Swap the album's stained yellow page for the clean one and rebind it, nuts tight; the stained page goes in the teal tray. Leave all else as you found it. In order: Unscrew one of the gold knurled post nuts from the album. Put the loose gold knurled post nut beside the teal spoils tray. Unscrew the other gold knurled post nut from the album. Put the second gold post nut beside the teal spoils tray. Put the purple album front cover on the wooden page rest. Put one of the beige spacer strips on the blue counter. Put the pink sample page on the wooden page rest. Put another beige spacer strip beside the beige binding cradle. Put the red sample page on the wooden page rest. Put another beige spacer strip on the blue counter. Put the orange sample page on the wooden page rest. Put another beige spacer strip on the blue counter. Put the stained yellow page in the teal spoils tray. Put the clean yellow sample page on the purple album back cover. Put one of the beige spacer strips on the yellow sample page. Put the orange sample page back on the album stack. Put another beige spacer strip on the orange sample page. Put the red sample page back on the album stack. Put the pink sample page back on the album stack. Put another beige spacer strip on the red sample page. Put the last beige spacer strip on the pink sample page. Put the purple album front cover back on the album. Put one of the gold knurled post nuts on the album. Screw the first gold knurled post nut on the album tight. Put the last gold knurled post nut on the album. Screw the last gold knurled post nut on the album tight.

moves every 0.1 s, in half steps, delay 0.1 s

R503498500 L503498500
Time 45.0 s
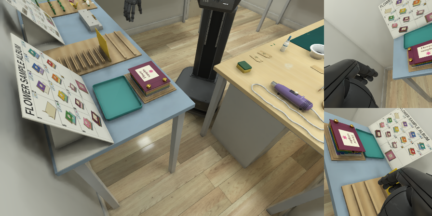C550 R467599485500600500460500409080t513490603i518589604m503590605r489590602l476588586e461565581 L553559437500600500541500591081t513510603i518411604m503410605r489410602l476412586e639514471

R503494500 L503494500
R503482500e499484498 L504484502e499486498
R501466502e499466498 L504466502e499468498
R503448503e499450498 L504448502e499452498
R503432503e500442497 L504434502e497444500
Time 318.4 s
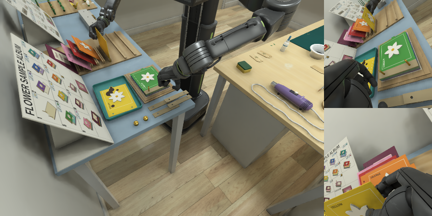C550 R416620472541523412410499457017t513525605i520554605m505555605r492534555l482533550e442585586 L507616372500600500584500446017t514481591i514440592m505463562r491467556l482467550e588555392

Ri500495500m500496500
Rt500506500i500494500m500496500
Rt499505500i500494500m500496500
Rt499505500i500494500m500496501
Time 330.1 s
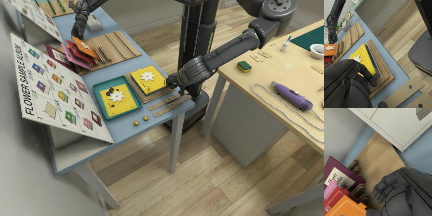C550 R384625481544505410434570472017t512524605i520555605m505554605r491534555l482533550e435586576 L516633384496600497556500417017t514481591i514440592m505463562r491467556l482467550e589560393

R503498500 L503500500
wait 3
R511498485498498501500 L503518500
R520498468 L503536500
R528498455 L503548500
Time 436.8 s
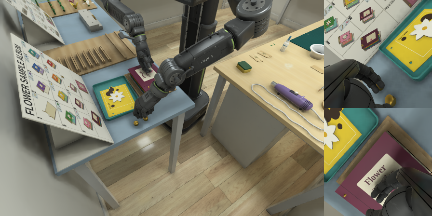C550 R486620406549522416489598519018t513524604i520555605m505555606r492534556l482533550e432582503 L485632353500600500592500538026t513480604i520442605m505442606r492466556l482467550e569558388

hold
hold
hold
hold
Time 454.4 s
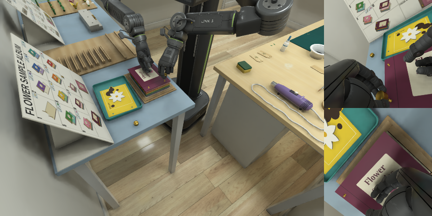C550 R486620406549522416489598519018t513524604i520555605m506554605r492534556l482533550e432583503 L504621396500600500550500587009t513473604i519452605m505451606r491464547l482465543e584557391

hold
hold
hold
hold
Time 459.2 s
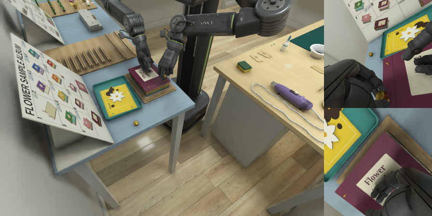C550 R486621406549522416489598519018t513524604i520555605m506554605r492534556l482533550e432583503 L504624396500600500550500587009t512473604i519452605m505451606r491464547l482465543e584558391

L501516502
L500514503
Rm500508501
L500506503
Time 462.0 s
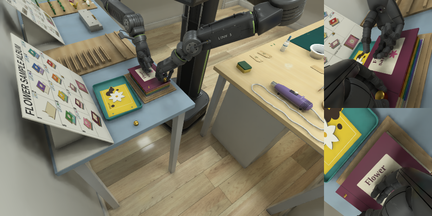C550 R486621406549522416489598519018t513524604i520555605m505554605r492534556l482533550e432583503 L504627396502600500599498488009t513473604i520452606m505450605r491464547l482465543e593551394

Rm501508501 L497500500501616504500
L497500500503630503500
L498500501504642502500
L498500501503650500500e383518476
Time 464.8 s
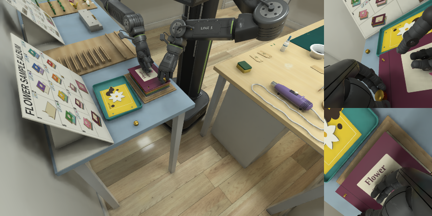C550 R486621406549522416489598519018t513524604i520555605m505555606r492534556l482533550e432583503 L504627396500600502546499589015t513474604i520448605m506444605r492466555l482468550e585563392

Rm500508500 Lt500496500i499500500
Lt501496499i499502499m500503499
Lt501492497i499505498m499505499r500500498l501499498
Rm501508501 Lt501489496i499507498m499506498
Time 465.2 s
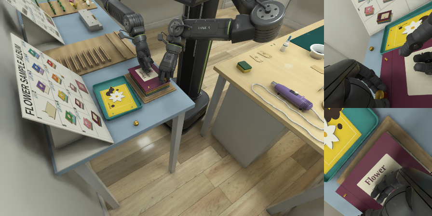C550 R486620406549522416489598519017t513524604i520555605m505554605r492534556l482533550e432583503 L504627396500600501542500591012t513472604i520449605m505445605r492466555l482467549e583564392

L500498500t501490497r500500497
Lt501490497i499507498l501500498
Lm500503499r500500498
Rm500509502 Lt501489496i499507497m500504499r500500498l500500498
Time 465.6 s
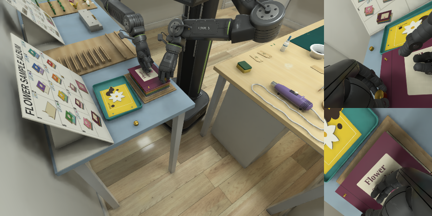C550 R486620406549522416489598519017t513524604i520555605m505554605r492534556l482533550e432583503 L504627396500600501542500591010t513471604i520450605m505447604r492466552l483467547e583564392

Li498507498r500500498l500500498
hold
Lt500488496i498507498r500500498l500500498
Lr500500498
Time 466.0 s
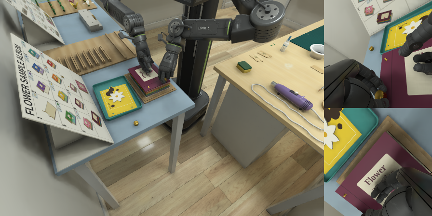C550 R486620406549521416489598518018t513524604i520555605m505555606r492534556l482533550e432583503 L504627396500600501542500591010t513471604i520451605m505447604r492466550l482467545e583564392

hold
Rm501507500 Lr500499499l500499499
hold
hold
hold
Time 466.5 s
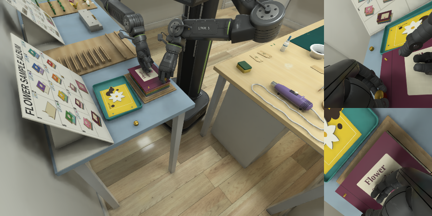C550 R486620406549521416489598519017t513524604i520555605m506554605r492534556l482533550e432583503 L504627396500600501542500591010t513471604i520451605m505447604r492466548l482466543e583564392

Rm500508501 Lr499499499l500499499
hold
hold
hold
hold
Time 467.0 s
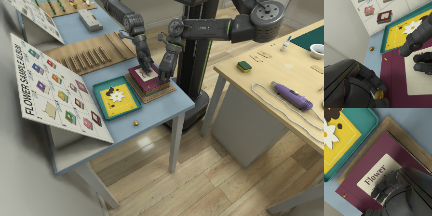C550 R486620406549522416489598518017t513524604i520555605m505554605r492534556l482533550e432583503 L504627396500600501542500591010t513471604i520451605m505447604r491465547l482465542e583564392

hold
Rm500509502
hold
hold
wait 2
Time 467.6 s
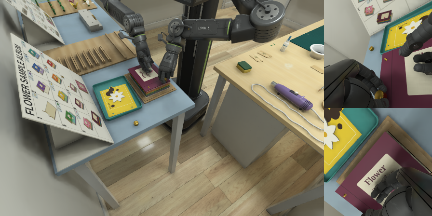C550 R486620406549522416489598518018t513524604i520555605m505555606r492534556l482533550e432583503 L504627396500600501542500591010t513471604i520451605m505447604r491465547l482465542e583564392

Rm500507500
hold
hold
hold
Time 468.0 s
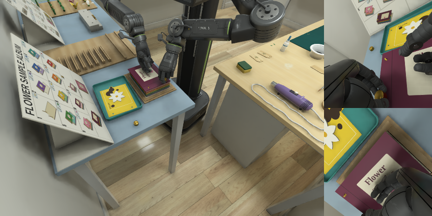C550 R486620406549522416489598519018t513524604i520555605m505554605r492534556l482533550e432583503 L504627396500600501542500591010t513471604i520451605m505447604r491465547l482465542e583564392

hold
Rm501508501
hold
hold
hold
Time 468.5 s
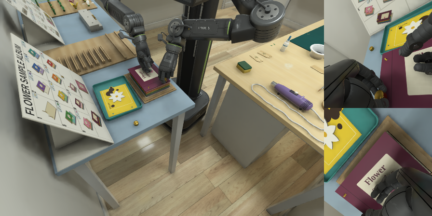C550 R486620406549522416489598519017t513524604i520555605m505554605r492534556l482533550e432583503 L504627396500600501542500591010t513471604i520451605m505447604r491465547l482465542e583564392

hold
hold
hold
hold
hold
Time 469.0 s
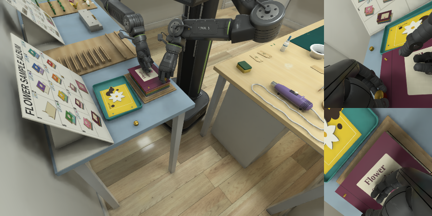C550 R486620406549522416489598519017t513524604i520555605m506554605r492534556l482533550e432583503 L504627396500600501542500591010t513471604i520451605m505447604r491465547l482465542e583564392

hold
hold
hold
Rm500509502
hold
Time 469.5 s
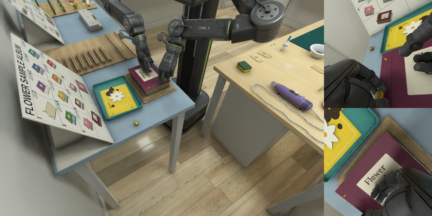C550 R486620406549522416489598519017t513524604i520555605m506554605r492534556l482533550e432583503 L504627396500600501542500591010t513471604i520451605m505447604r491465547l482465542e583564392

hold
hold
Rm500507500
hold
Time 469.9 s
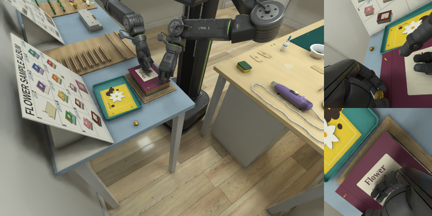C550 R486621406549522416489598519018t513524604i520555605m505556606r492534556l482533550e432583503 L504627396500600501542500591010t513471604i520451605m505447604r491465547l482465542e583564392

hold
hold
hold
hold
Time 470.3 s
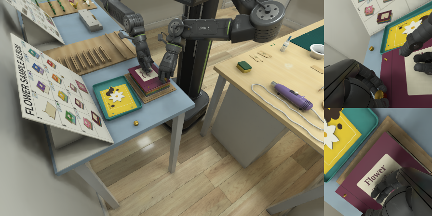C550 R486621406549522416489598519018t513524604i520555605m505554605r492534556l482533550e432583503 L504627396500600501542500591010t513471604i520451605m505447604r491465547l482465542e583564392

hold
hold
hold
Lt499488496i499508497r500499500
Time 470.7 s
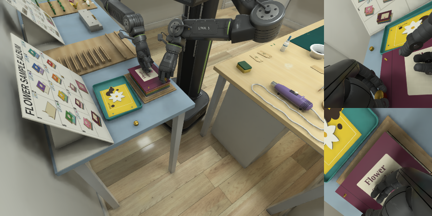C550 R486621406549522416489598519018t513524604i520555605m505554605r492534556l482533550e432583503 L504627396500600501542500591010t513471604i520451605m505447604r491465547l482465542e583564392

hold
hold
hold
hold
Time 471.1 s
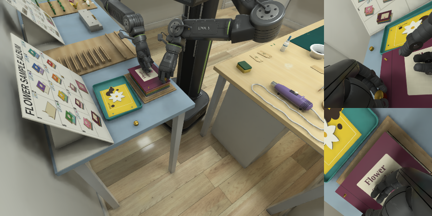C550 R486621406549522416489598519018t513524604i520555605m505554605r492534556l482533550e432583503 L504627396500600501542500591009t512471604i521452605m505447604r491464547l482465542e583564392

hold
hold
hold
hold
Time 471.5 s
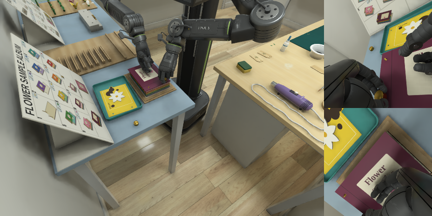C550 R486621406549522416489598519018t513524604i520555605m505555605r492534556l482533550e432583503 L503627396500600501542500591009t512471604i521452605m505447604r491464547l482465542e583564392

hold
Lt501488496i498506498m500504498
hold
hold
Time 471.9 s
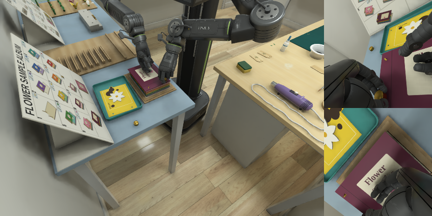C550 R486621406549522416489598519018t513524604i520555605m505555605r492534556l482533550e432583503 L503627396500600501542500591009t512471604i520452605m505447604r491464547l482465542e583564392

Rm500507501
hold
hold
hold
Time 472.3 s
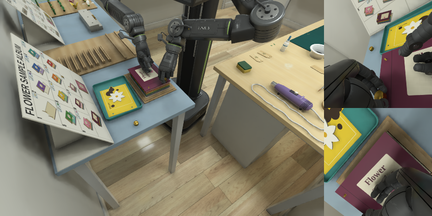C550 R486621406549522416489598519018t513524604i520555605m505554605r492534556l482533550e432583503 L503627396500600501542500591009t512471604i520452605m505447604r491464547l482465542e583564392

hold
hold
hold
hold
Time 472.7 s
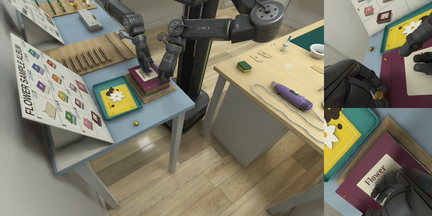C550 R486621406549522416489598519018t513524604i520555605m505554605r492534556l482533550e432583503 L503627396500600501542500591009t512471604i520452605m505447604r491464547l482465542e583564392

Rm501508500
hold
Rm501508501
hold
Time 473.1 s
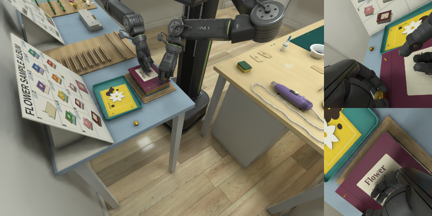C550 R486620406549522416489598519017t513524604i520555605m505554604r492534556l482533550e432583503 L503627396500600501542500591009t512471604i520452605m505447604r491464547l482465542e583564392

hold
Rm500509501 Lt502488496
hold
hold
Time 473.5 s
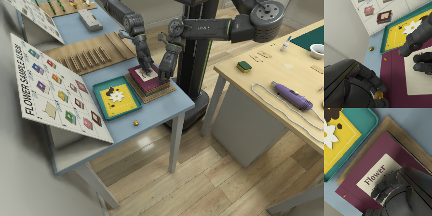C550 R486621406549522416489598519017t513524604i520555605m506554605r492534556l482533550e432583503 L503627396500600501542500591009t512471604i520452605m505447604r491464547l482465542e583564392

hold
L502498499499548498500e534476506
L502500499499596498500
L503500500500636500500
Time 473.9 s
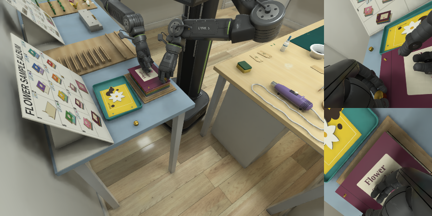C550 R486620406549522416489598519018t513524604i520555605m505554605r492534556l482533550e432583503 L503627396500600501546499589009t513471604i520452605m505447604r491464547l482465542e584563392

L504500502501650502500
Rm500508502 L503498500501644504500e539450509
L500498497500630506500
L499498496500618506500
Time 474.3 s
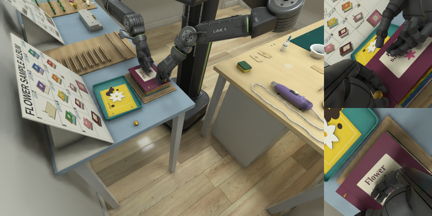C550 R486620406549521416489598518018t513524604i520555605m505555605r492534556l482533550e432583503 L504627397503600501595497532008t513470604i520453605m505447604r491464547l482465542e594555395

L498498494500614506500
Rm501507500 L496498495501614504500
L495498497501622504500t499489497m501505499
L495498497503636503500
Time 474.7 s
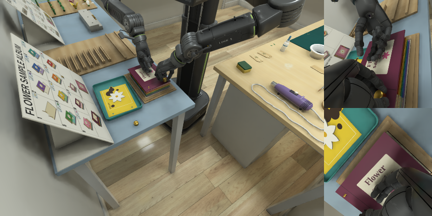C550 R486621406549521416489598518018t513524604i520555605m505555606r492534556l482533550e432583503 L505627396502600499595498468008t514470604i520453605m505447604r491464547l482465542e592552393

L494498500504648505500e396520473
Rm500508501 L494498500504656502500
L493498501504658502500e367494479
L493498504503660500500e348466485
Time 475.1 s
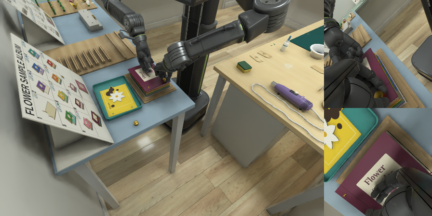C550 R486621406549522416489598519018t513524604i520555605m506554605r492534556l482533550e432583503 L505627396500600499536499407008t514471604i520453605m506447604r491464547l482465542e573555388

L493498504503634500500t498494498i499503499m500502499e363446493
L494498502500586500500t499500500i500499500m500499500e404454498
Rm500508501 L496498501500516500500t498500500i500499500m500498500
L497498503499444498500t497501500i500499500m500497500e530486498
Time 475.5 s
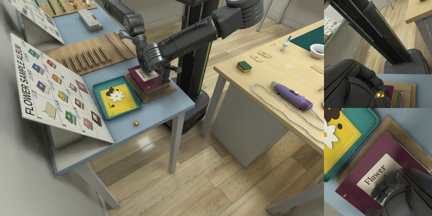C550 R486621406549522416489598519018t513524604i520555605m505554605r492534556l482533550e432582503 L504627396500600500473500404009t517472605i520451605m506448604r491464547l482465542e558549387

L498498501500390500500t497502500i500499500m500497500
L498500501500360500500t498503499i500498499m500497500
L501500502500348500500t498508499i500492499m500494500r500502502l500501503
L501500502501344502500t498507500i500491500m500496501r500502503l500501502
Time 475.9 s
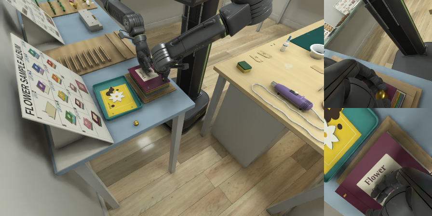C550 R486621406549522416489598519018t513524604i520555605m505555605r492534556l482533550e432583503 L504627396500600499516499401015t515474605i521449605m506444604r491464547l482465542e567548387

L501498502503350503500t498504500i499491500m500499501r500501506l501502505e613502525
L500498503503366503500i499494500r500501505l500501502
L500498503503382503500i499496500l501502503e566498522
Re501506504 L498498504503394503500i500501501r500500502l501501502e552508518
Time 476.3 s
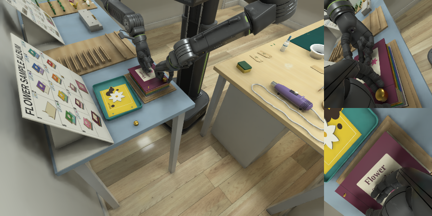C550 R486620406549522416489598518018t513524604i520555605m505555605r492534556l482533550e432583503 L504627395502600499583498445027t513480604i520439605m506441605r491466553l482467547e585547390

L498500507501400504500i500503501e548530522
L498500507500400503500i500504500r500500501l500500501e540540519
L498500504498392501500m499500501l500500501e527554516
Rm500507500 L497500500498374501500
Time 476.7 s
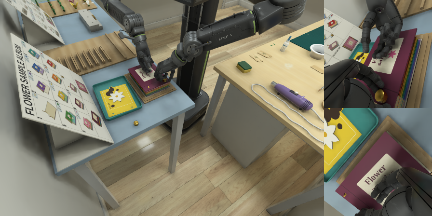C550 R486620406549522416489598518018t513524604i520555605m505555605r492534556l482533550e432583503 L504627396502600501600498499026t513480604i520441605m506442605r491466555l482468549e593550394

L496500495497358503500t500497500i500504500m500504500l500499501
Rm500507501 L495498494494346502500t500496500m500504500
L495498497494360502500i500503500m500504500e414550479
L497498500494402502500t500496500i500503500m500504500
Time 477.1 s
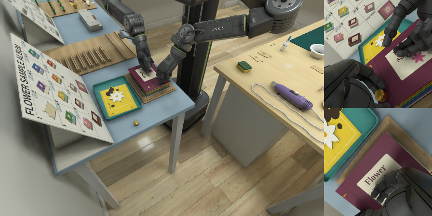C550 R486620406549522416489598518017t513524604i520555605m505554605r492534556l482533550e432583503 L504627396502600502576497565020t513478604i520445605m505445605r491466555l482467550e591558394

L498498501i500503500m500504500
Rm501508501 Lt500497500i500503500m500499500
Lt500501500i500503500
Li500503500
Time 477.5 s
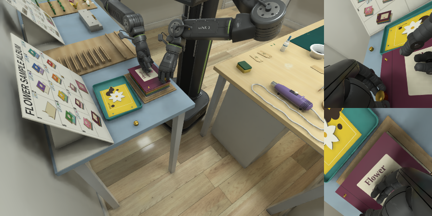C550 R486621406549522416489598519017t513524604i520555605m505554605r492534556l482533550e432583503 L504627396500600500542500591014t513475604i520449605m505447605r491466555l482467550e582563392

Lt500499500i500501500
Lt501494499m500502500
Lt501493498i499501499m500503499r500500498l500500498
Ll501500498
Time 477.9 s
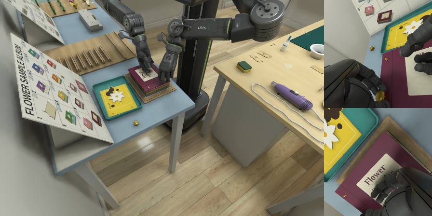C550 R486621406549522416489598519018t513524604i520555605m506554605r492534556l482533550e432583503 L504627396500600500542500591013t513474604i520450605m505447605r491466555l482467550e582563391

Lt500495499i500503499r500500497l501500498
Rm500508501 Lt500494499m500503499l501500498
Lt500492498i500504499r500500498
L500498500500518500500t500491498m500504499r500500498l500500498
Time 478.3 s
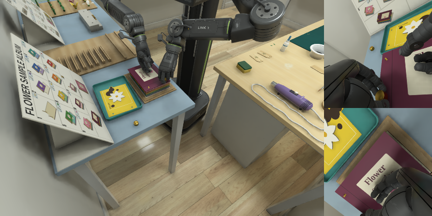C550 R486621406549522416489598519018t513524604i520555605m506554605r492534556l482533550e432583503 L504627396500600500542500591012t513473604i520450605m505448605r492467552l482467547e582563392

L500500503500562500500r500500498
L500500503500608500500r500500498l500500498
L503500503500640500500t500490497i499504499r500499498
L504500502501648502500t500489497m500505498l500499498e558452516
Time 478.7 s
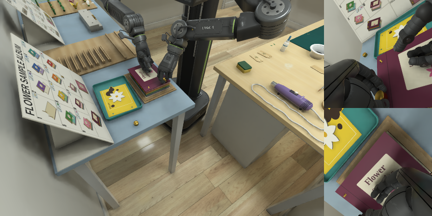C550 R486621406549521416489598518018t513524604i520555605m505554605r492534556l482533550e432583503 L504627396501600501564499577010t513472604i520451605m505448605r492467550l482467545e588560393

Rm500508501 L503498500501638504500t500489496i499505498r500499498
L502498499502622506500m500507497
L499498496501614504500r500499499l500499499
L499498496501612504500
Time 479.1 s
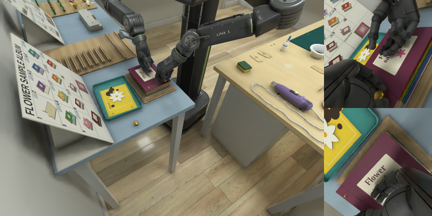C550 R486620406549522416489598519018t513524604i520555605m505554605r492534556l482533550e432583503 L504627397503600501599497510009t513471604i520451604m505448605r492466548l482466543e595553394

L497498497501614504500
L496498498501624504500e437510478
L496498501504638505500t498490497m500506498r500499499
L496498501503650503500e393512473
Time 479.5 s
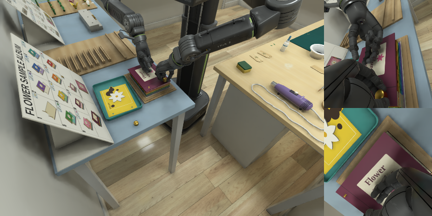C550 R486620406549521416489598518018t513524604i520555605m505554605r492534556l482533550e432583503 L504627396502600499582498442010t514471604i520450605m505448604r492465547l482465543e586554391

L496498501504658502500e374510476
L494498502504660502500e360486480
L495498504503658500500t498490497i499505499m499505498e346462486
Re497500503 L496498501502624499500t499495499i500502500m500502500e373452496
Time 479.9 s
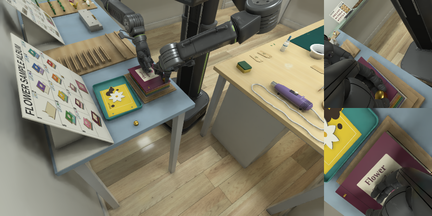C550 R486621406549522416489598519018t513524604i520555605m505555605r492534556l482533550e432583503 L504627396500600499521500402010t514472604i520451604m506449604r492464547l482465543e572554388

Lt499500500i500499500m500499500
L497498500500500497500t498501500i500499500m501498500e479478500
L498500501499432498500t498501500i500498500m500498500e544488499
L501500502500382500500t498502500i500498500m500497500
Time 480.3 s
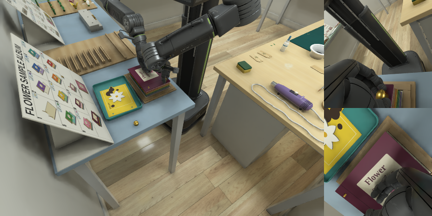C550 R486620406549522416489598519018t513524604i520555605m505554605r492534556l482533550e432582503 L504627396500600500472500404012t516473604i520449605m506448605r492464547l482465543e557548387

L503500500500356500500t499504500i500497500m500496500
Rm501508501 L501500502503346500500t499506500i499494500m500496500r500501503l500501503
L501498502501342502500t499505500i499493500m500497500
L500498503501354502500i499493500m500497501r500502506l501501505e611504526
